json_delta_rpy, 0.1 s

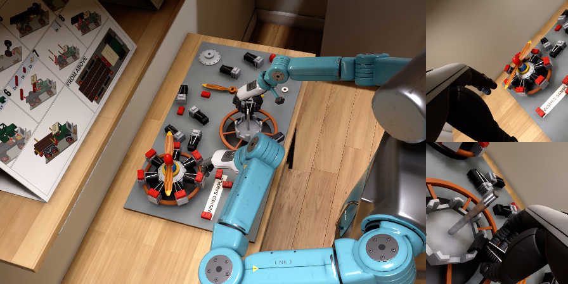R 564 -345 83, 1 -7 -100, 94 35 -2, 27, tips 15 25 124, 21 67 125, 4 68 125. L 437 65 320, 0 0 -100, -100 0 0, 96, tips 15 12 123, 21 -106 124, 4 -106 125. Base. Camera 96 671 1427, 31 -50 -81, -90 -44 -7

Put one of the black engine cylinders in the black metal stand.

{"right": {"position": {"x": -0.1, "y": 0.1, "z": -2.1}, "rotation": {"roll": 0.4, "pitch": 0.1, "yaw": 0.0}, "grip": 0.13}}
